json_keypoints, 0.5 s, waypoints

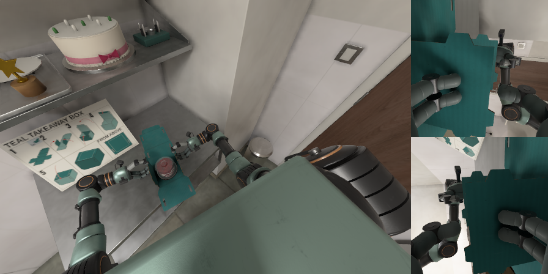R 492 -56 103, 0 98 -20, 1 -20 -98, 44, tips 0 -31 130, 12 30 131, -12 30 131. L 492 71 103, 1 -98 -21, 0 -21 98, 42, tips 0 30 129, 12 -29 130, -12 -29 131. Base. Camera 118 -35 725, 51 -28 -81, -48 -88 0
{"right": {"points": [491.6, -173.8, 127.2, 491.6, -49.9, 134.0, 492.0, -62.8, 71.7], "thumb": [0.0, -31.0, 129.8], "index": [11.5, 29.5, 131.2], "middle": [-11.5, 29.8, 130.7]}, "left": {"points": [491.2, 188.1, 128.1, 492.0, 64.2, 133.0, 492.0, 77.3, 72.4], "thumb": [0.0, 30.0, 129.1], "index": [11.5, -29.3, 130.4], "middle": [-11.5, -29.0, 130.5]}, "base": [0.0, 0.0, 0.000]}

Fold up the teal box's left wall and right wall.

{"right": {"points": [476.2, -202.2, 138.9, 448.9, -72.7, 185.7, 496.8, -95.5, 49.9], "thumb": [0.0, -69.7, 145.3], "index": [11.5, 81.5, 144.2], "middle": [-11.5, 70.8, 146.6]}, "left": {"points": [486.4, 186.8, 115.1, 487.2, 63.0, 118.8, 487.1, 76.4, 59.0], "thumb": [0.0, 30.2, 128.8], "index": [11.5, -28.5, 130.7], "middle": [-11.5, -28.2, 130.5]}, "base": [0.0, -0.5, 0.000]}
